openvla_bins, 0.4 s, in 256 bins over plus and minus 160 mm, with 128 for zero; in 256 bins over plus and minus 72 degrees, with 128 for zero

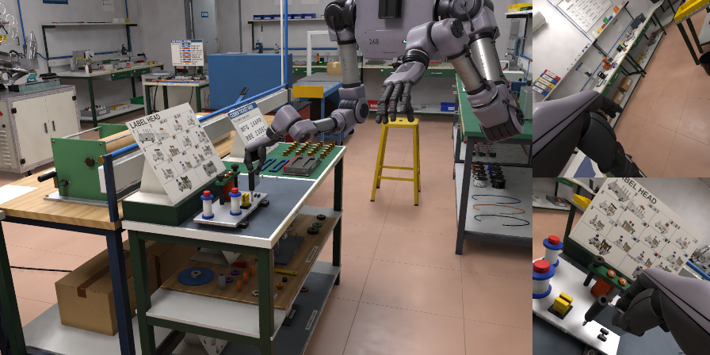R -41 -23 1717, -6 96 28, -94 -15 32, 0, tips 15 38 125, 21 53 126, 5 54 125, -12 42 56, -28 40 51. L 321 -146 1202, 4 99 9, 76 -9 64, 96, tips 15 12 123, 26 -105 124, 5 -106 125, -16 -106 122, -40 -102 103. Base. Camera 1424, -2 -95 -30

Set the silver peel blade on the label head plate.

128 133 130 128 128 128 0 128 128 128 128 128 128 128 128 128 128 128 128 128 128 128 128 128 128 128 128 128 255 128 128 128 128 128 128 128 128 128 128 128 128 128 128 128 128 128 128
